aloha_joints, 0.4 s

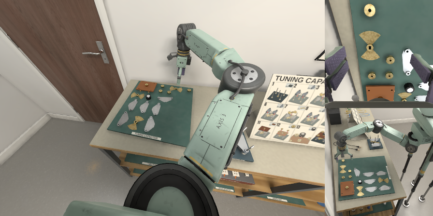R joints 35 110 -92 66 -70 97 -53, 842 -8 114, -1 0 -100, -100 9 1, 108. Torso joints 586. Base. Camera 234 12 495, 67 10 -74, 15 -99 0
[0.614, 1.920, -1.601, 1.149, -1.230, 1.694, -0.927, 0.90, 0.586, 0.000, 0.000, 0.000]

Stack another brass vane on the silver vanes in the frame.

[0.524, 1.877, -1.638, 1.037, -1.267, 1.671, -0.952, 0.90, 0.586, 0.000, 0.000, 0.000]
